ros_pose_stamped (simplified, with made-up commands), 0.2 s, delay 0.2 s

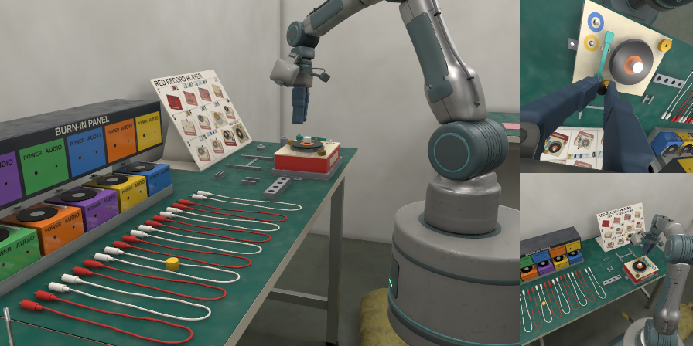R 460 -299 138, 1 19 -98, 9 98 19, 13. Base. Camera 205 1051 382, 26 -92 -29, -96 -27 -1
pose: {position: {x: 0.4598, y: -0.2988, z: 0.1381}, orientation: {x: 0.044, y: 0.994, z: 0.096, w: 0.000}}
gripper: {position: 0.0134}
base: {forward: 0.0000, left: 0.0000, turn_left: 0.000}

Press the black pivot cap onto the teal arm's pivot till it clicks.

pose: {position: {x: 0.4593, y: -0.2996, z: 0.1139}, orientation: {x: 0.044, y: 0.993, z: 0.105, w: 0.000}}
gripper: {position: 0.0000}
base: {forward: 0.0002, left: -0.0002, turn_left: 0.000}
